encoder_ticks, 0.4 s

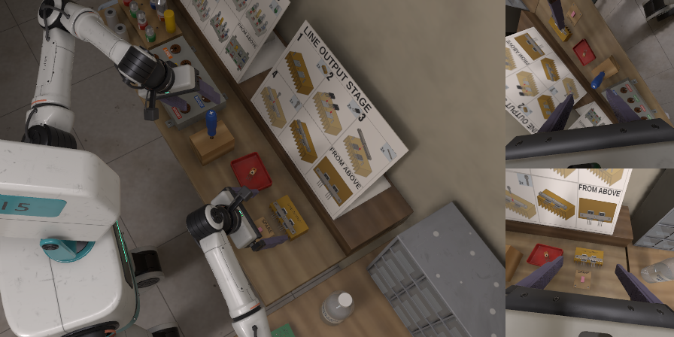R joints 75 17 -78 118 -140 98 79, 484 13 141, 63 13 -77, 21 -98 1, 128. L joints 120 72 -84 133 -86 99 -47, 400 295 282, 47 7 -88, -85 31 -43, 80. Torso joints 304. Base. Camera 258 -380 1415, 17 38 -91, 95 -32 4
2904,2241,1158,3386,459,3159,2942,128,3414,2863,1087,3557,1065,3170,1511,80,304,0,0,2048

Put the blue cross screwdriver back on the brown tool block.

2905,2241,1158,3386,459,3160,2942,128,3418,2872,1093,3572,1059,3169,1516,80,304,0,0,2048
